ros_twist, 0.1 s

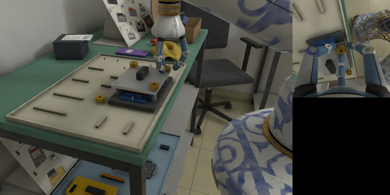R 323 -302 934, 0 0 -100, -49 87 0, 34, tips 0 -25 147, 22 11 146, -21 14 146. Base. Camera 326 355 1208, 8 -86 -51, -100 -9 -1

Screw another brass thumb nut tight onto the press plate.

twist: {linear: {x: -0.001, y: 0.000, z: -0.006}, angular: {x: 0.01, y: 0.00, z: 1.74}}
gripper: {position: 0.034}
thumb: {thumb_x: 0.000, thumb_y: 0.000, thumb_z: 0.000}
index: {index_x: 0.000, index_y: 0.000, index_z: 0.000}
middle: {middle_x: 0.000, middle_y: 0.000, middle_z: 0.000}
cmd_vel: {linear: {x: 0.000, y: 0.000}, angular: {z: 0.00}}
